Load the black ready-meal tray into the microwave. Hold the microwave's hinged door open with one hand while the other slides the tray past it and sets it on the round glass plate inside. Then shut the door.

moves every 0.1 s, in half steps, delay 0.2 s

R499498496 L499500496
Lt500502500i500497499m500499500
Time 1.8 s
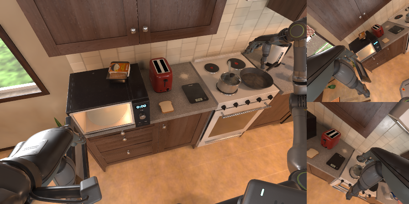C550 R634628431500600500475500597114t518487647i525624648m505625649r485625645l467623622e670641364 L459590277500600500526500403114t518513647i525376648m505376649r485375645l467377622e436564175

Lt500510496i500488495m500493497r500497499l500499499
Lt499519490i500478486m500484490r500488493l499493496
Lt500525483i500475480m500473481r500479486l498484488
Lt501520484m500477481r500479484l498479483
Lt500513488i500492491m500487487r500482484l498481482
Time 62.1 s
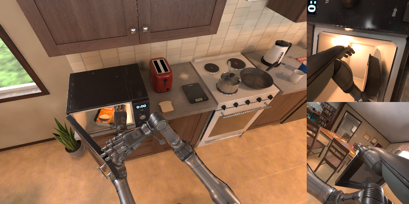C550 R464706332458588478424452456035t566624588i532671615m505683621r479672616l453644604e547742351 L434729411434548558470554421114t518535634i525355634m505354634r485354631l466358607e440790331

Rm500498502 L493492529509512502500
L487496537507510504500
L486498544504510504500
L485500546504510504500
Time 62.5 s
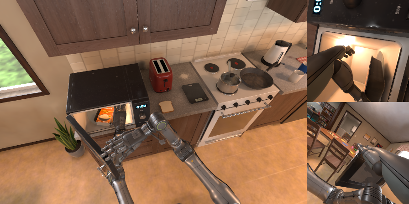C550 R464706332458588478424453456035t566624588i532671615m505683621r479672616l453644604e547742351 L433727415438544565465558427114t518535634i525355634m505354634r485354631l466358607e437791329

L485498546506512505500
L485498546506512505500
L485498546507512507500
L483498545507512507500
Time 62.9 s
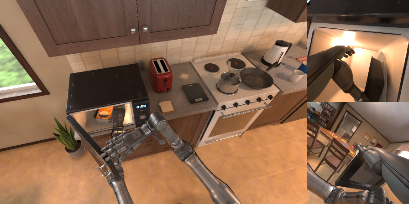C550 R464706332458588478424453456035t566624588i532671615m505683621r479673616l453644604e547742351 L431727422440541569459559430114t518535634i525355634m505354634r485354631l466358607e436791328

L488498540507510507500
L489498533506508505500t499499500
L494498521
hold
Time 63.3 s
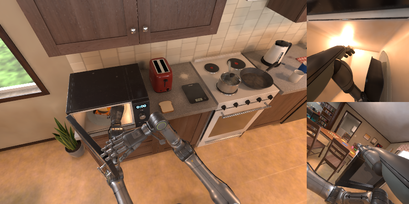C550 R464706332458588478424453456035t566624588i532671615m505683621r479673616l453644604e547742351 L428727429443537573454559434114t518535634i525355634m505354634r485354631l466358607e434790328

Lt500498501
Lt500499501
hold
Lt500499501
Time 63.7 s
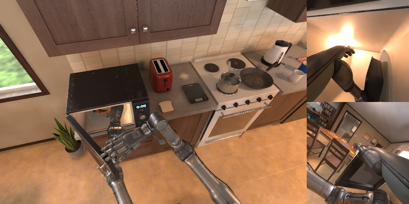C550 R464706332458588478424453456035t566624588i532671615m505683621r479673616l453644604e547742351 L428727431444535575452560436114t517535634i525355634m505354634r485354631l466358607e434790328

L503498497t500501500i500501501m500502501r500502502l501503503
L508498486i500504504m500505504r500505504l501506505
L514498473501500501500i500505504r500506504l501506505
L517498461503496508500i500505504m500504504r500506504l500505504
R503502497 L515500454509492517500i500506504m500505504r500505504l500503503
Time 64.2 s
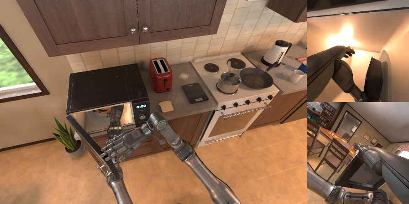C550 R464706332458588478424453456035t566624588i532671615m505683621r479673616l453644604e547742351 L428727431444535575452560436114t517535634i525357636m505357637r485357633l467363612e434790327

L507502457511486526500i500505504m500505504r500504503l500503503
L497504462514482535500i500505504m500505504r500505503l500504503
L491502465517478540500i500505503m500505503r500505503l500505504
Rr499500500 L489502465519478542500i500506504m500506504r500504503l500505503
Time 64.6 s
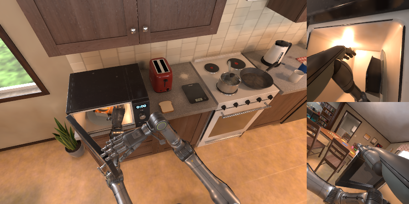C550 R464706332458588478424453456035t566624588i532671615m505683621r479673616l453644604e547742351 L429728424438527574450558436114t517536634i525364641m505363642r485363638l467367615e434795326

L490500461520476543500i500506503m500506503r500504503l500505503
Ri500496504 L491500456520478543500i500506503m500505503r500504503l500504503
L492502449523478543500i500507503m500505503r500505503l500504503
L495502446523480543500m500505502r500506503l500504503
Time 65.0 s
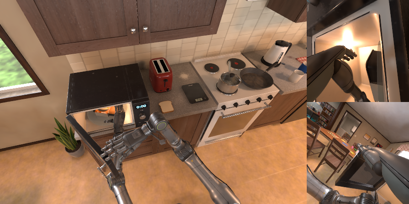C550 R464706332458588478424452456035t566624588i532671615m505683621r479673615l453644604e547742351 L427727419426505567445553436114t517536634i525371646m505370646r485369642l467374620e436805323

L498506441526482543500i500504502m500505501r500506502l500505503
L502508439527486544500m500505500r500506501
L504516436529492543500i500502501m500504501r500505500l500503502
L507524436530496544500i500504501m500506501r500504500l500504502
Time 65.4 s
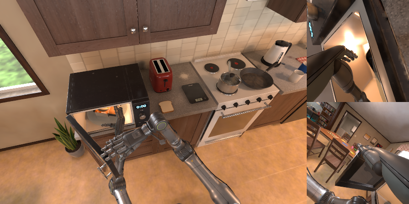C550 R464706332458588478424452456035t566624588i532670615m505682621r479673615l453644604e547742351 L425727410422479558440548437114t517536634i525377649m505376649r485376645l467379623e437816318

L507534436529502543500i501505500m500506500r500504500
L510542439527508544500r500505500
L512550440524516544500i500503500m500505500
L512554443522520544500i500505500m500506500r500505500l500501500
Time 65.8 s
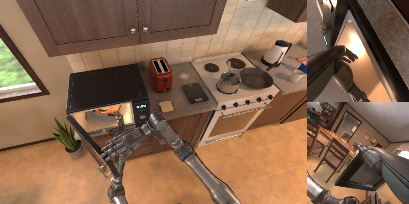C550 R464706332458588478424452456035t566624588i532670615m505682621r479673615l453644604e547742351 L426729400428453552430543443114t517536634i525382650m505383649r485382645l467383625e434828308

L511560447517524543500r500505500
Ri500497504 L509562451515528543500i500504500m500505500r500505500l500496498
L508566453509530544500t501500500i500504500m500505501r500505500l500494498
L504568452505532542500i500504500m500505500r500505500
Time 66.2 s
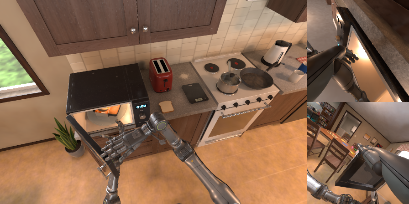C550 R464706332458588478424452456035t566624588i532670615m505682621r479673615l453644604e547742351 L428737391447432551416532455114t517536634i525388649m505389649r486388645l467384626e427837292

L499570448500534541500t500500499i500504500m499505500r500505500l501500500
Ri500497503 L495572446496534540500i500504500m499505500r500505500l500503502
L489572444495536538500i500504500m500505500r500505500l500504502
L485570443490536537500i500504500m500505500r500505500
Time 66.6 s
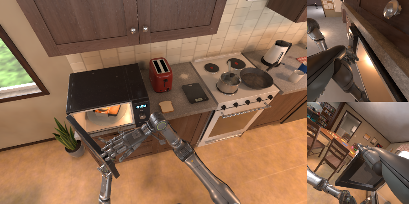C550 R464706332458588478424452456035t566624588i532671615m505683621r479673615l453644604e547742351 L430747384473422556405512471114t518536634i525392649m505396649r486394645l467380624e417838277

L482568440486536536500i500504500m500505500r500505500
R503500500 L479564437483536533500i500504500m500505500r500505500l500502501
R507490501 L475560433480536533500i500504500m500505500r500505500
R512476505 L470556432479536532500i500505500m500505500r499505500l500502501
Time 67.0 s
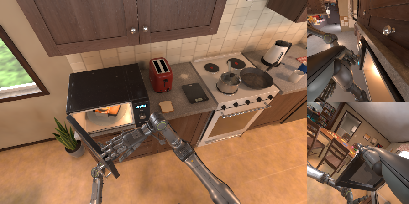C550 R464706332458588478424452456035t566624588i532671615m505683621r479673615l453644604e547742352 L429759375500422562401492490114t518536633i525397649m505402649r486401645l467384626e407834263

R522462515503502500500 L467548429476534532500i500505500m500505500r499505500l500503501
R532454527503504503500m500500501 L464542426473532532500i500505500m500505500r500505500l500504502
R549460548505508507500i500502498m500501499 L464532424472530531500i500505500m500505500r500505500
R567472569506512508500m500501498 L463526422469530531500i500505500m500505500r500505500l500502501
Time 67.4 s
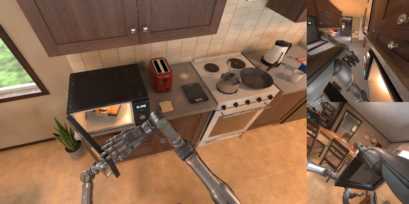C550 R465702333459588479423453456033t566624588i532668618m505681623r479673615l453644604e548739352 L426769365526431568404474510112t518536633i525403649m505408649r485407645l467387627e398825253

R582488589506516511500 L463514422467530530500i500505500m500505500r500505500l501505502
R593498599508518512500i500501499m500499500 L460506422466528528500i500505500m500505500r500505500l501503501
R601506603510520512500m500503495 L460494422463526528500i500505500m500505500r500505500l500504501
R605510602512520511500 L461482421463524528500i500506500m500505500r500505500l500505500
